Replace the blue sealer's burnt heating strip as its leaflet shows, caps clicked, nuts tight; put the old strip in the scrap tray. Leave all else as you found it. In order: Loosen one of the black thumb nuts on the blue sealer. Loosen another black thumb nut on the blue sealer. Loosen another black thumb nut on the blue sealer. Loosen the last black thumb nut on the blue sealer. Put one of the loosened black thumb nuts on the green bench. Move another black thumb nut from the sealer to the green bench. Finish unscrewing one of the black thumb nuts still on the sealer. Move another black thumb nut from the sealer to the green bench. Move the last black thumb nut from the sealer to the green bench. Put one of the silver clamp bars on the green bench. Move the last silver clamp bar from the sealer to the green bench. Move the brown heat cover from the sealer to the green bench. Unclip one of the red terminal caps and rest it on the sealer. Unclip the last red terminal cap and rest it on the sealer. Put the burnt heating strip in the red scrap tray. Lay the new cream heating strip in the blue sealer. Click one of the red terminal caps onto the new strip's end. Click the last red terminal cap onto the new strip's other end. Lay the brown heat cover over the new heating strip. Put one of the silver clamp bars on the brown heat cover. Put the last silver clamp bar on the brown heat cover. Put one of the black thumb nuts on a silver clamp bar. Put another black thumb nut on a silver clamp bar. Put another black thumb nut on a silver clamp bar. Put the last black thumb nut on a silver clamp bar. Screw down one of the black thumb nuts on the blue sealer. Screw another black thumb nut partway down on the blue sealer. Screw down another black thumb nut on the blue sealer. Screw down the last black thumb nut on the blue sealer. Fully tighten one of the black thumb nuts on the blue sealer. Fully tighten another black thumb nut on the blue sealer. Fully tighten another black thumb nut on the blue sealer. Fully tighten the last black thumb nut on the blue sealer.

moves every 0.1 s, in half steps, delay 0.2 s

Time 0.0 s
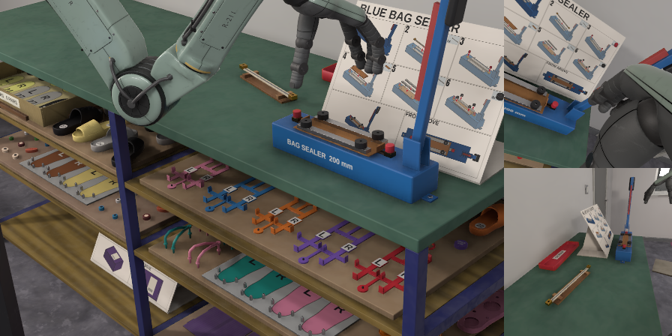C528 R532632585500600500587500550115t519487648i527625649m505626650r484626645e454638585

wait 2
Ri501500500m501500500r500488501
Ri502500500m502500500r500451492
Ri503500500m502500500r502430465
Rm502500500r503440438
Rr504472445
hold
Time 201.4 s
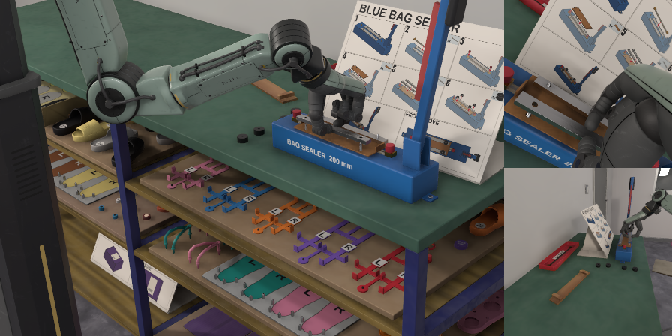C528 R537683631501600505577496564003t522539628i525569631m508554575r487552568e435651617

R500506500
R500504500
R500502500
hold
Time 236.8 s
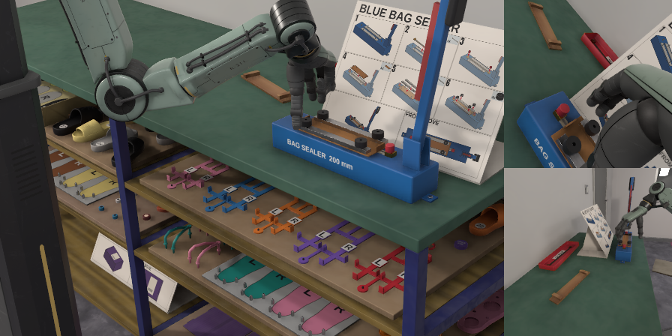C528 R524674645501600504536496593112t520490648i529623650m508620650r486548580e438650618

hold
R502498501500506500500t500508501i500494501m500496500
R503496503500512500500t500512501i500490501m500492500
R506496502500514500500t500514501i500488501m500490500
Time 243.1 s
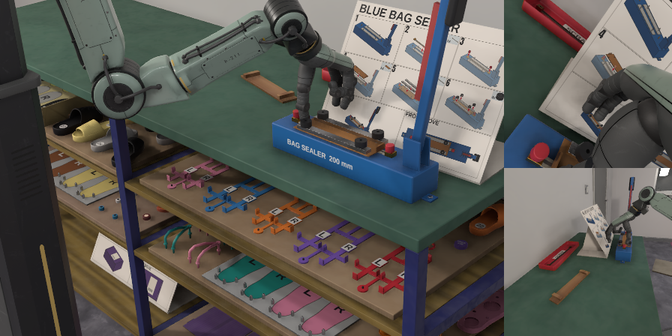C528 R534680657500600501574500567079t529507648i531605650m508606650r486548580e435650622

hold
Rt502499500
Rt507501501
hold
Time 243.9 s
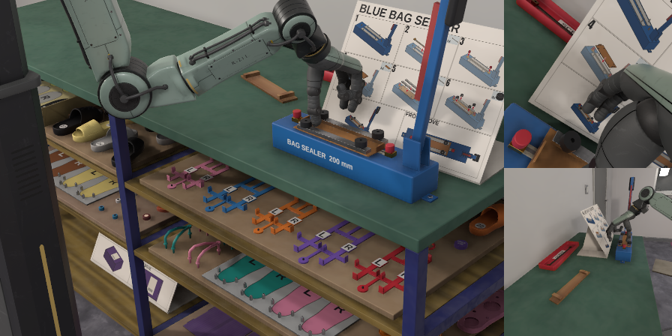C528 R538680653500600500573500569079t517507649i531605650m508606650r486548580e438650621

hold
Rt505499500
R497500500
R489500488t505499500
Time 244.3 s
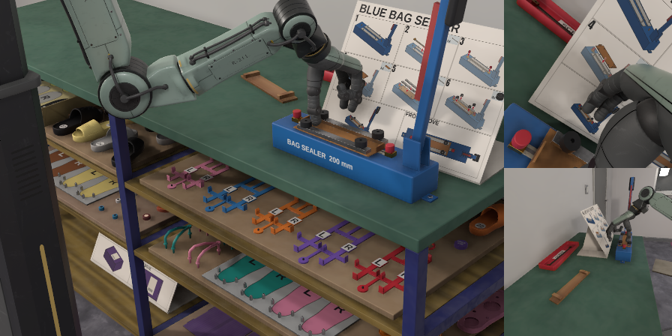C528 R538680653500600500573500569079t518508649i531605650m508606650r486548580e438650622

R478500479
R467502483t504495500
R458502494t504489500
R467504499t507482500
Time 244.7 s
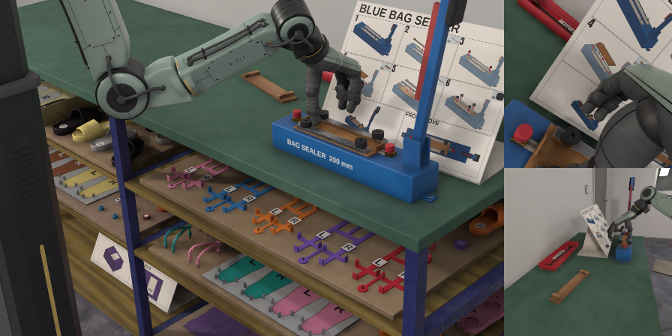C528 R536680651500600500573499569071t519516649i531605650m508606650r486548580e436650621

R477504499t511475501
Rt512471501
Rt513467500
Rt515465499
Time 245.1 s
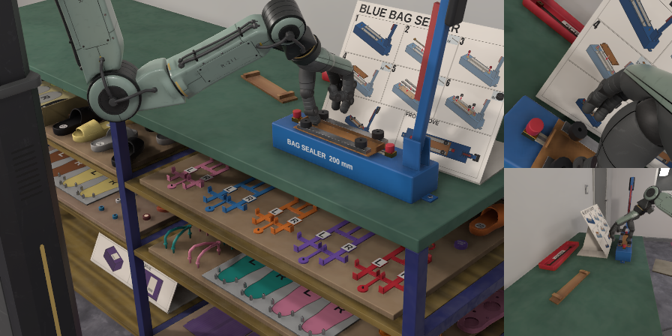C528 R533680650501600500572499569061t513525647i531605650m508606650r486548580e433651621

Rt517464497
Rt518479496
Rt498506501
Rt494517503
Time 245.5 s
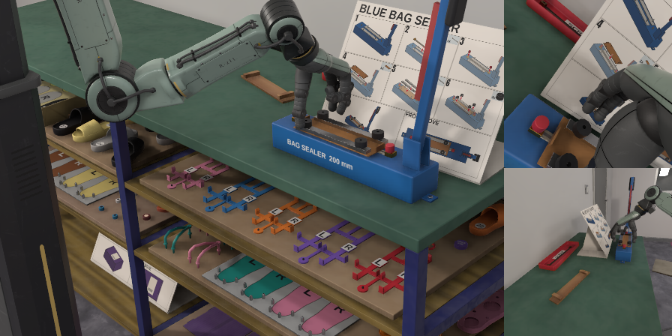C528 R531680650500600500572500569094t525492647i531605650m508606650r486548580e432651621

Rt492518503
Rt495511501
Rt496506500
R506498502t496506500
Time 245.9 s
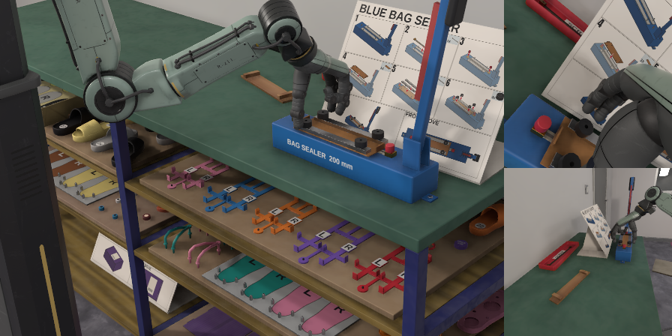C528 R531680650500600500573500568087t524499648i531605650m508606650r486548580e431651621

R536498509t497506500
R568496514t497508500
R560488512t497514501
R525488507t501504501m500499500
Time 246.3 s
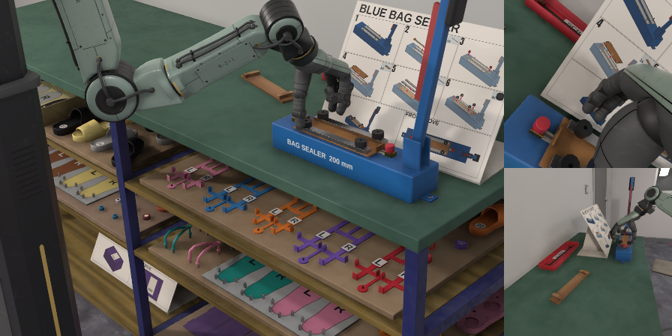C528 R533680650499600500573500568089t521497648i531605650m508606650r486548580e434651621

R503490503t501499500i500496500m500495500
R497490500t501501500i500493500m500492500
Rt501506500i500490500m500490500
R501498498t501509500i500489500m500489500
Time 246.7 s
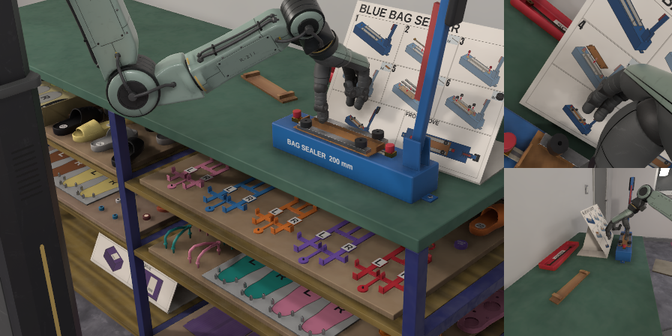C528 R541678652499600500573500568078t518508649i531605650m508605650r486548580e441649622

R502498501t501510500i500489500m500489500
R500496500t500510500i500489500m500489500
R500494500t500510500i500489500m500489500
Rt500510500i500494500m500495500
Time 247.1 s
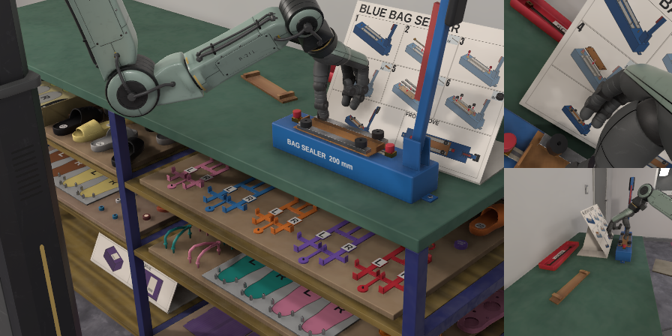C528 R541677652500600500573500568056t520516649i531591650m508591650r486548580e442649622

R500498500t500510500i500496500m500496500
R500498500t500503499i500496499m500497499r500500499
R501498498i500499500m500499500
Rt500502500
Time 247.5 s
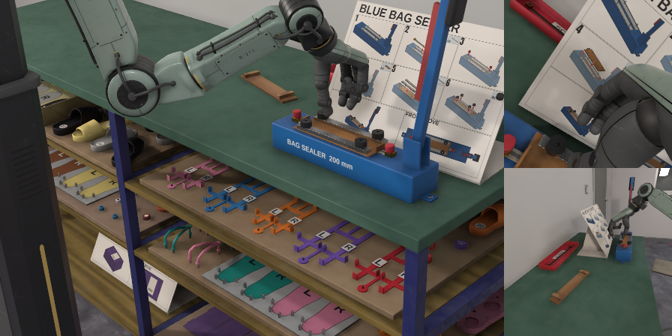C528 R541676652500600500573500568034t520528649i531581650m508582650r486548580e442649622

R500502500t500505500i500499500m500499500
Rt500499500i500501500m501500500r500500501
R500504500t500501500
Ri500501500m500501500
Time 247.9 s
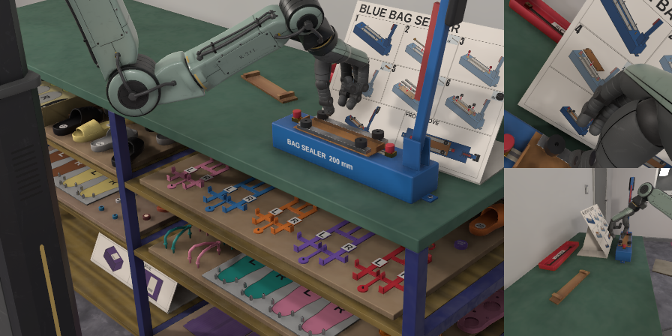C528 R541676652500600500573500568030t520531649i531580650m508580650r486548579e442649622

R500504500
R500504500
R500510500
R499516502
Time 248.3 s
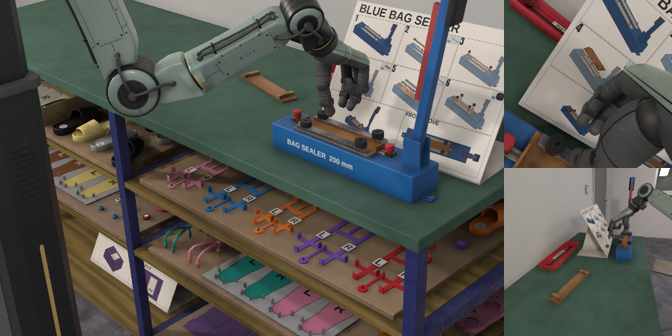C528 R541677652500600500573500568029t520532649i531580650m508580650r486548580e442649622

R483512512
R468504523
R472500534
R483500543
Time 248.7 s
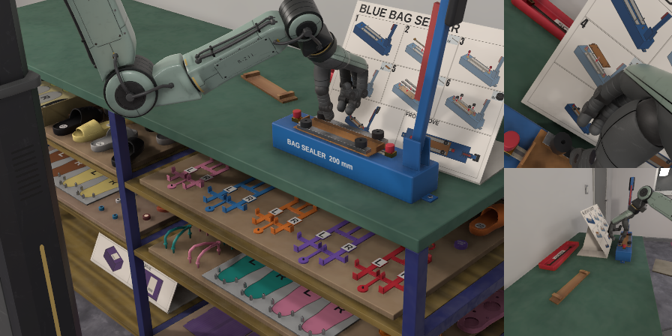C528 R539679653499600500573500568029t520532649i531580650m508580650r486548580e440650622

R504500542t510506500
R524502537t512514499
R538502523t510522498
R546502501t502528497
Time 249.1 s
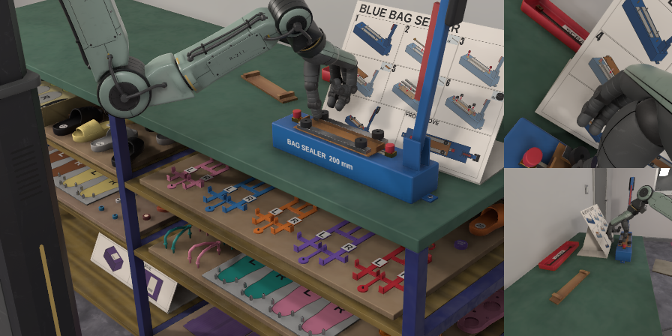C528 R536679659499600500573501568046t514515650i531580650m508580650r486548580e438650623

R536500475t498520497
R515498463t495504499
R491496467t495495501
R473498476t494491502
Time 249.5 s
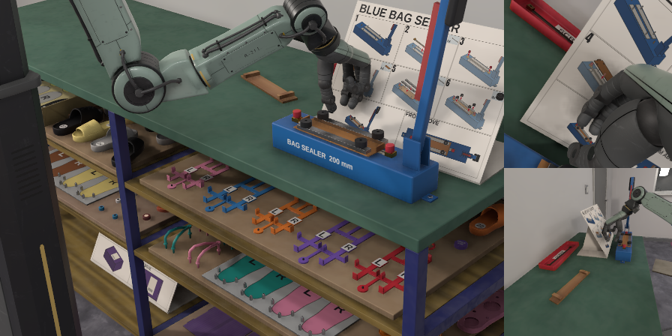C528 R543680660499600500573501568022t525539647i531580650m508580650r486548580e444649624

R467500493
R466502511t500494501
R474504525t504494501
R485504537t508494501
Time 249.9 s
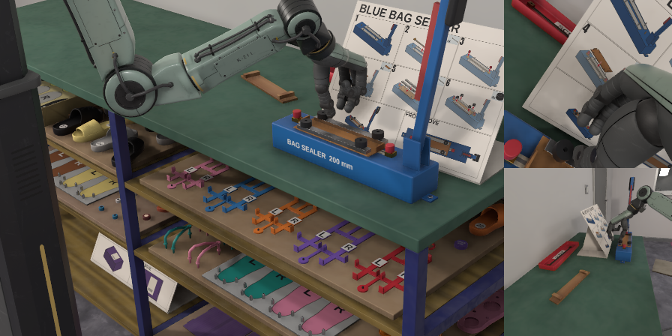C528 R539679655500600500573499568024t516537648i531580650m508580650r486548580e440650622

R501506540
R519512534t513501501
R533512517t516509501
R537512499t518518500
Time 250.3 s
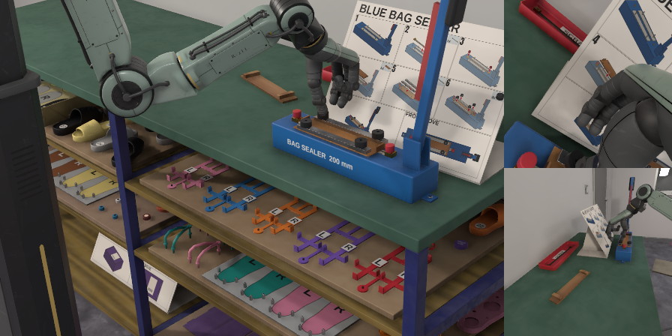C528 R537678659500600499573500569039t509522648i531580650m508580650r486548580e439650623

R525512485t515526499
R510512475t510532497
R493512477t506534495
R480514484t500532494
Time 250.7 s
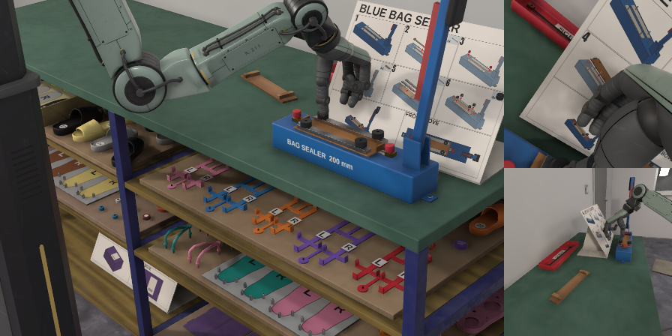C528 R542678658498600499573502569049t524512650i531580650m508580650r486548580e445648624

R474514500t498529494
R472512518t499523494
R484512536t499519495
R497512544
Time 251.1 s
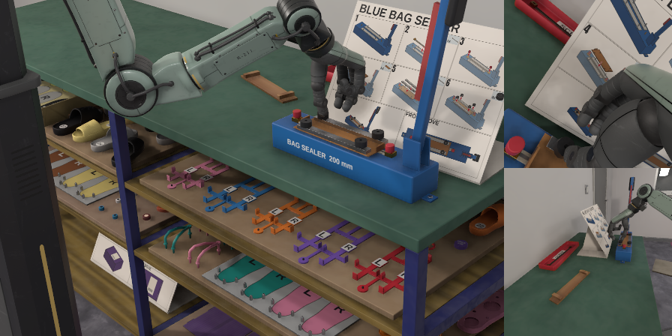C528 R538678654499600499573501569028t525533649i531580650m508580650r486548580e440649622

R517512542t506518495
R533512535
R540512520t511528494
R540512504t510535493
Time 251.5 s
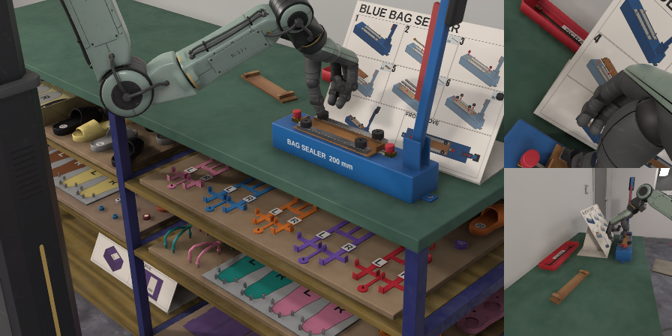C528 R537678659499600499573502568036t515525649i531580650m508580650r486548580e439650623

R532512502t507542491
Rt503546490
R520512511t501548488
Rt500549487
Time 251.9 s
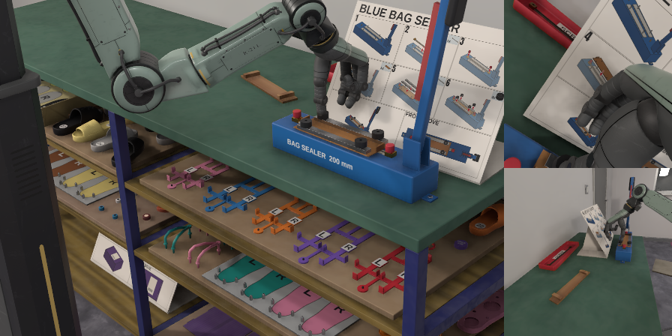C528 R541678658497600498573503568047t526514650i531580650m508580650r486548580e445648624

R514512511t499550486
R483512496t498551486
R451512478t497550485
R459508484t497542486
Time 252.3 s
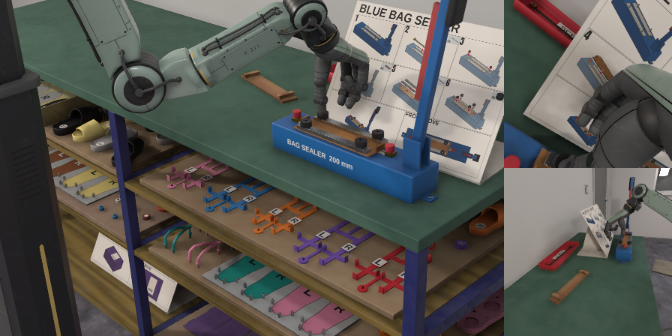C528 R541678658497600498573503569045t526516650i531580650m508580650r486548580e445648624

R487498497t500527489i500501500m500501500
R517484495t502514493i500505500m500504500
R540474486t503508496
R561476470t501502498i500503500m500503500
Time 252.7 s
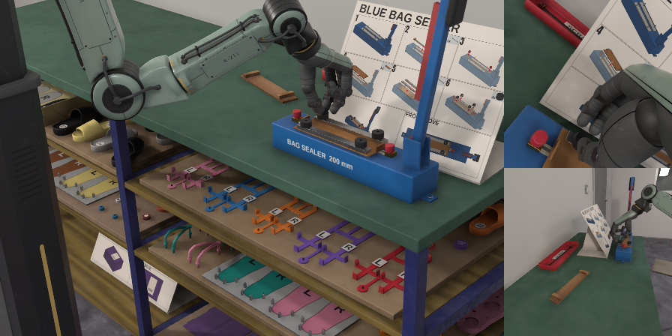C528 R532679654499600499573501568014t518547644i531580650m508581650r486548580e435651622

R569488450t499477508
R575494443t499474508
R575502443t500479506
R562514452
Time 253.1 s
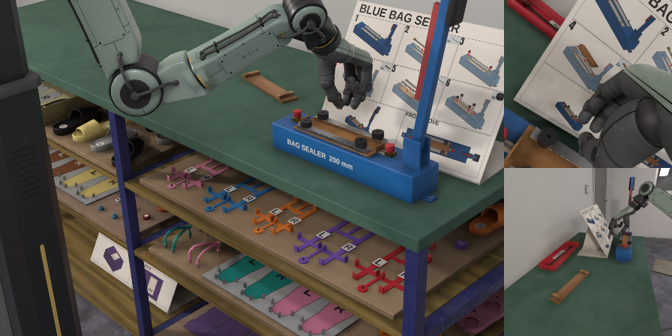C528 R544674647499600500573500569017t520549643i531585650m508585650r486548580e446648620

R548522467
R525522482
R509518495
R518512507
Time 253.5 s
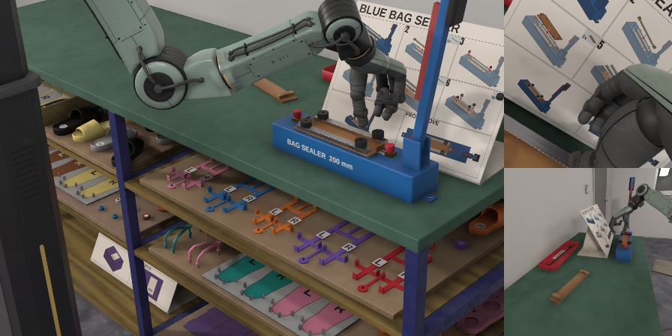C528 R558677636499600501573500569038t520528649i531585650m508585650r486548580e458644617

R537506512
R546500501
R541500484t496500499
R524500471t494499500
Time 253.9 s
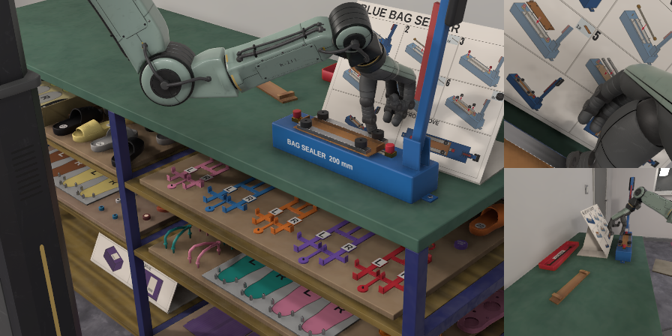C528 R563680636499600501573500568039t523527649i531585650m508585650r486548580e461642617

R503500464
R487498469
R475500477t499498500
R468502492
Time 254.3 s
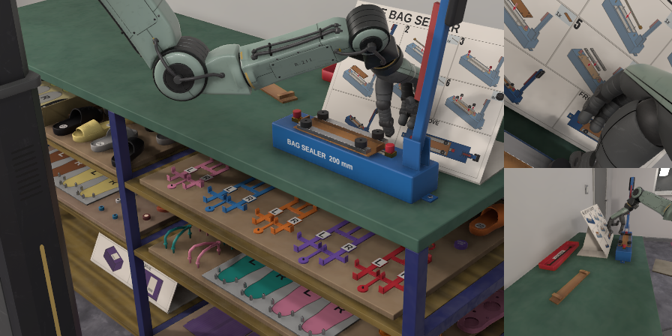C528 R569680632499600500573500568037t519529648i531585650m508585650r486548580e466639615

R467500509t502498500
R474500525t505498500
R485500537t507501500
R504500539t509506500
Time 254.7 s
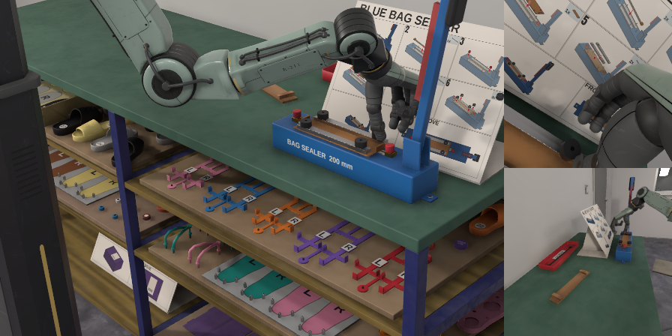C528 R563680628500600500573500568039t513527648i531585650m508585650r486548580e461642614

R523500535t508511500
R536500519t504515499
R541500497t498515499
R533498478t495510499
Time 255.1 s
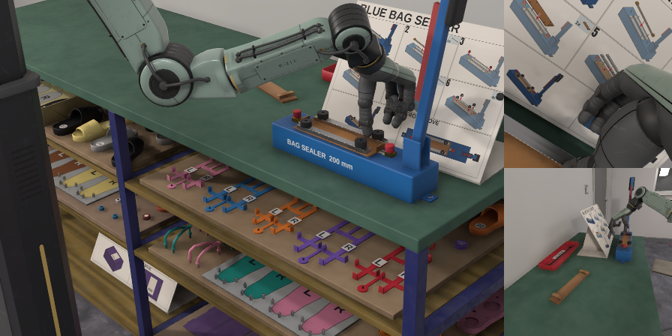C528 R562680635499600500573500568048t525518649i531585650m508585650r486548580e461642617

R517498467t494505499
R495498468t496499500
R482498475t497495500
R472500487t499493501
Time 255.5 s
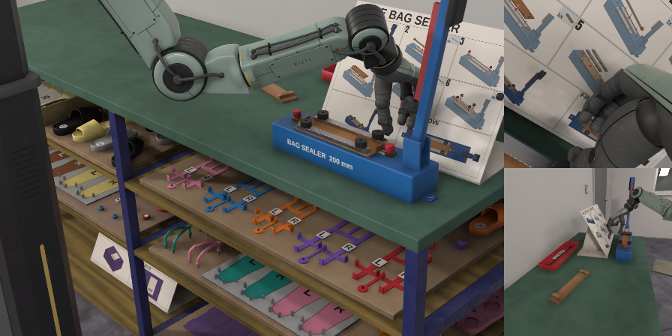C528 R569680632499600500573500568032t522533648i531585650m508585650r486548580e466639615

R465502502t501492501
R468502518t504492502
R476502532t508494502
R496502540t510500501
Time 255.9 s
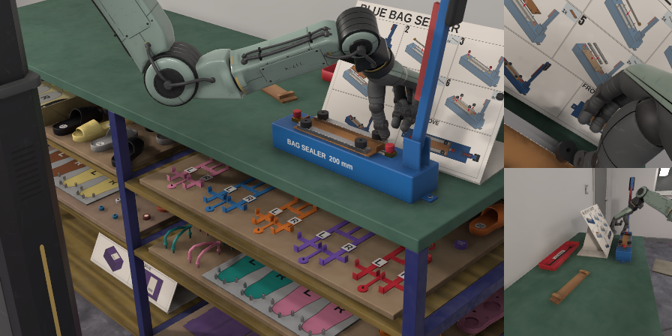C528 R564679628500600500573500568036t513530648i531585650m508585650r486548580e462642614

R514502540t509506500
R533502527t505511499
R541500507t500513499
R535498485t496510499
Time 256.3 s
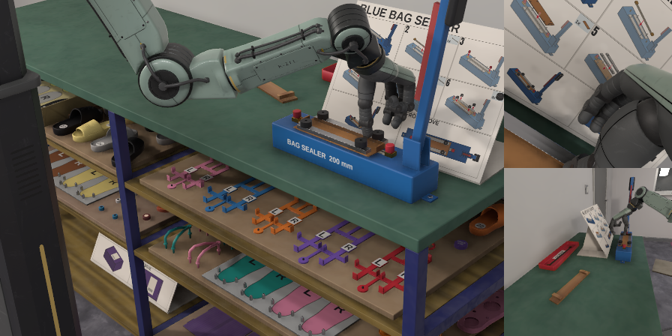C528 R561680633499600500573500568050t522516650i531585650m508585650r486548580e460642616

R526498472t492508499
R513498477t492502499
Rt494500499
Rt497497500
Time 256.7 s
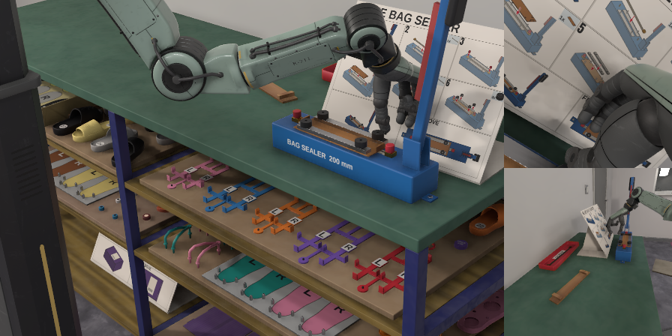C528 R568680633499600500573500568034t524532649i531585650m508585650r486548580e466639616

Rt500496501
Rt501496501
hold
hold
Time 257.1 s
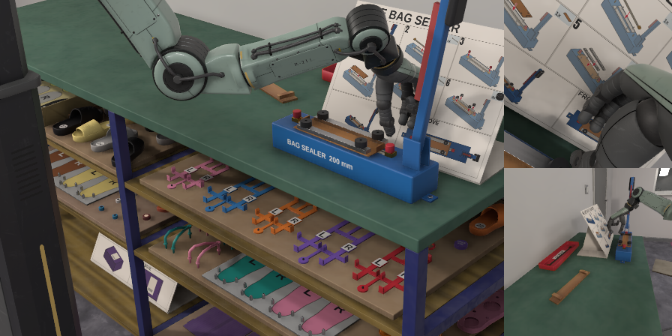C528 R569680632500600500573500568036t519530648i531585650m508585650r486548580e467639615

R498500499
hold
hold
R490500487
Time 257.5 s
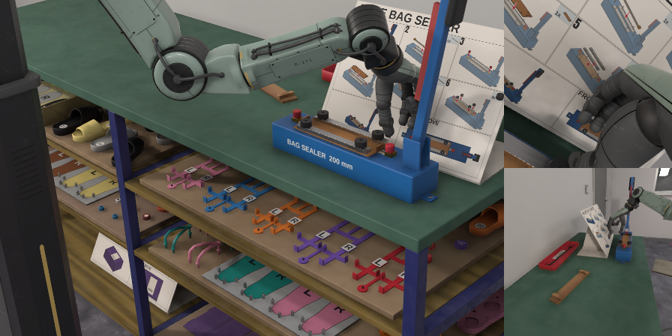C528 R569680632500600500573500568038t519528649i531585650m508585650r486548580e466639615

R482500475
R470500480
R462500492t501495501
R473502501t504494501
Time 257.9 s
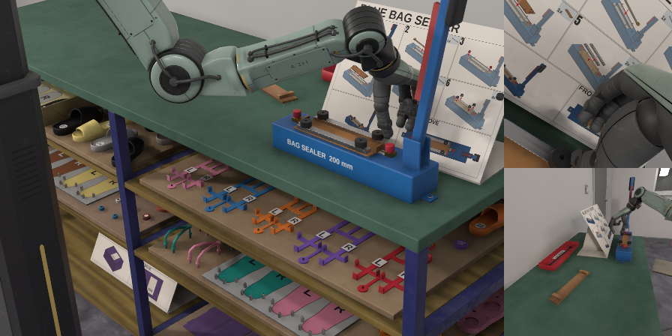C528 R567680629500600500573500568035t518531648i531585650m508585650r486548580e465640614

R489502504t506496501
Rt506499500
Rt506501500
Rt505503500
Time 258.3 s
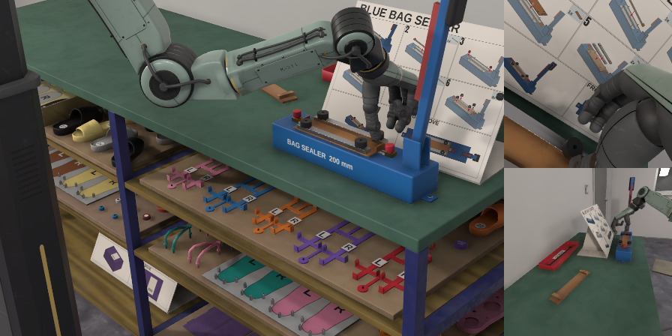C528 R562680628500600500573500569042t517524649i531585650m508585650r486548580e461642614

Rt505504500
R495500509t504505500
R488500524t504506499
R491502534
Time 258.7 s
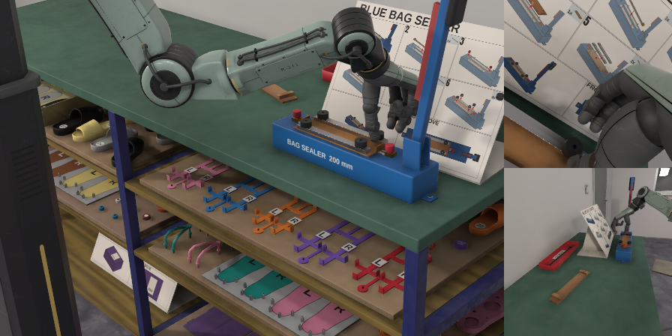C528 R562680628500600500573500569043t520523649i531585650m508585650r486548580e461642614

R504502539t504510499
R515500533t501512499
R515498517t498512499
Rt496507499
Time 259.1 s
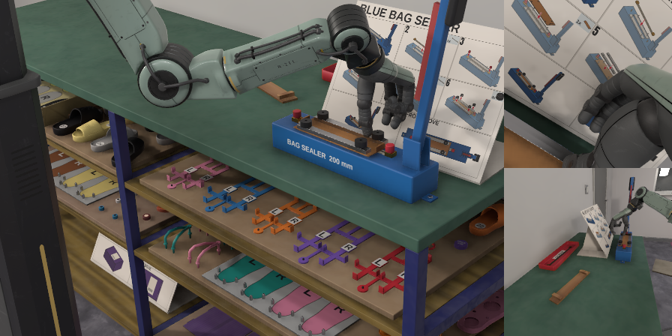C528 R561680635499600500573500569042t525524649i531585650m508585650r486548580e459643616

Rt497502499
Rt496500500
R507500501t496498500
R524500499t496496500
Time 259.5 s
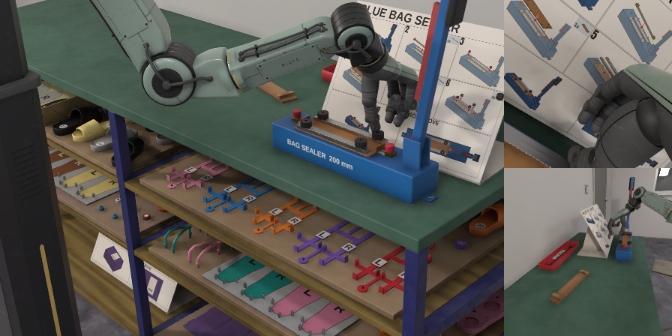C528 R562680636500600500573500568032t523534648i531585650m508585650r486548580e461642617

R533500491t495496500
R529500477t496495501
R517500475t498496501
R506498487t500496501
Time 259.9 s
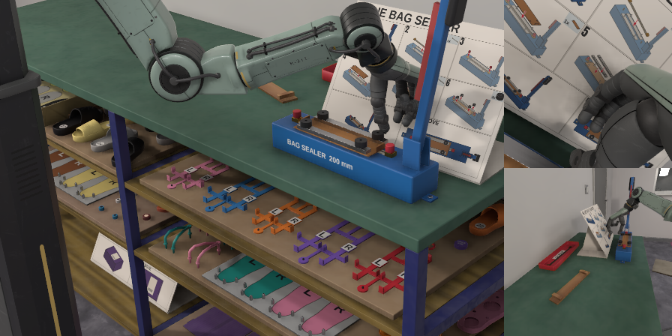C528 R567680635499600500573500568035t519531648i531585650m508585650r486548580e464640616

Rt501499500
Rt502500500
hold
hold
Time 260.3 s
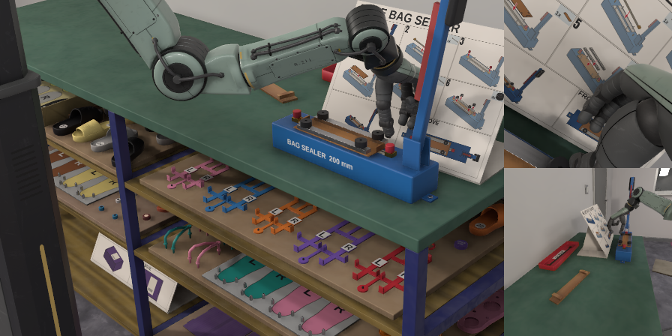C528 R569680632500600500573500568038t518527649i531585650m508585650r486548580e466639615

R491500485
R480500474
R470500480
R464500494t502496501
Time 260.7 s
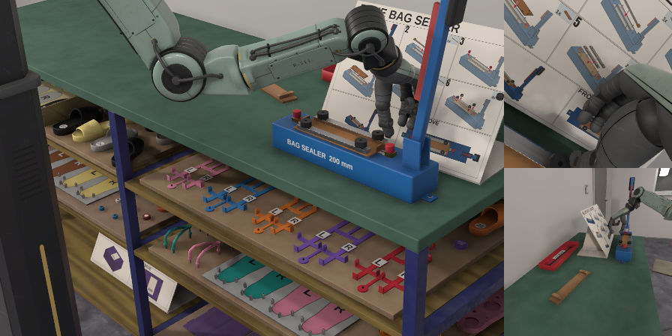C528 R568680631500600500573500568036t519530648i531585650m508585650r486548580e466640615

R475500503t504495501
R489502504t506496501
Rt507499500
hold
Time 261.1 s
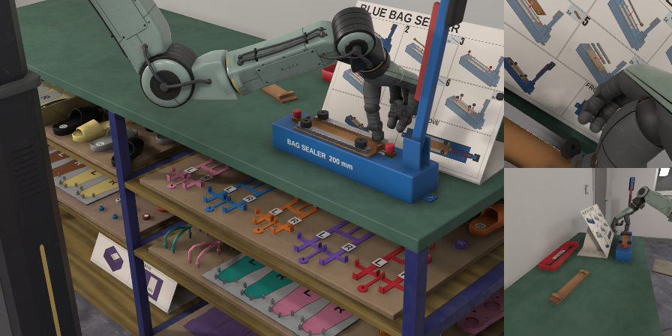C528 R562679628500600500573500569040t516526649i531585650m508585650r486548580e461642614

Rt507501500
Rt506502500
R494502511t506503500
R488502524t505504500
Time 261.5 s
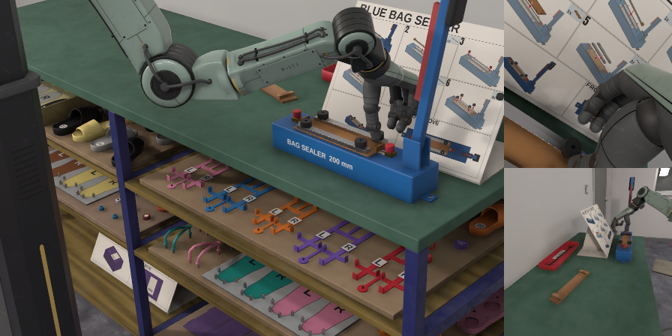C528 R563680628500600500573500569042t518524649i531585650m508585650r486548580e461642614

R489502535t505505500
R503502541t506509499
R512502536t507513499
R514500521t502515498
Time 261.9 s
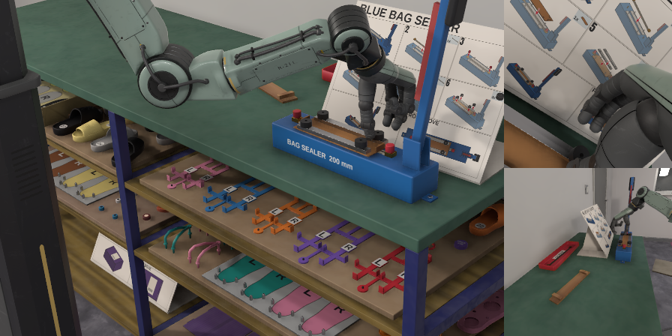C528 R561680632499600500573500569048t520518650i531585650m508585650r486548580e460643615

Rt498510499
Rt496501500
Rt495496501
hold
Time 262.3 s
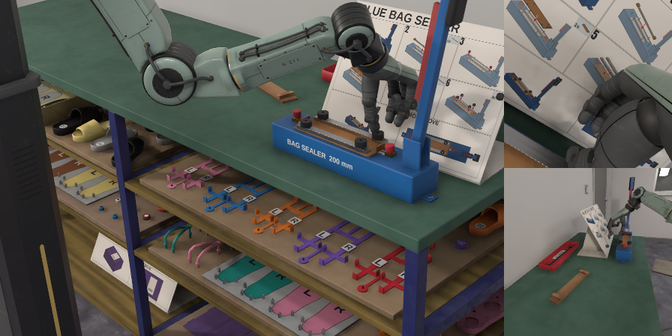C528 R563680636499600500573500569034t525532648i531585650m508585650r486548580e461642617

Rt496494501
R502500504t496494500
R501500508t496493500
R501496508t496494500
